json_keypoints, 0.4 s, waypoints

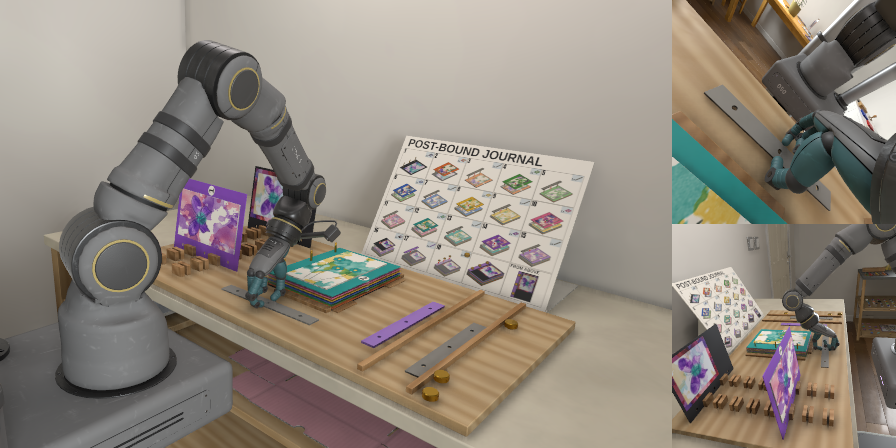R 346 19 843, 0 0 -100, -100 -2 0, 11, tips 15 23 91, 16 54 92, 5 37 57. Base. Camera -280 -631 1254, 75 60 -28, 64 -77 5
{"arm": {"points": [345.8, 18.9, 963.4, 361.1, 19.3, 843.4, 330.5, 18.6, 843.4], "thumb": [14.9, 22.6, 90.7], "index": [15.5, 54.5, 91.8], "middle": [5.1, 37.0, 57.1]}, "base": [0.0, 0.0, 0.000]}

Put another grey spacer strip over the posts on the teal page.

{"arm": {"points": [345.8, 18.2, 965.0, 355.8, 18.5, 845.0, 335.8, 18.0, 845.0], "thumb": [16.0, 36.6, 84.8], "index": [17.1, 40.8, 84.8], "middle": [5.1, 37.1, 55.9]}}
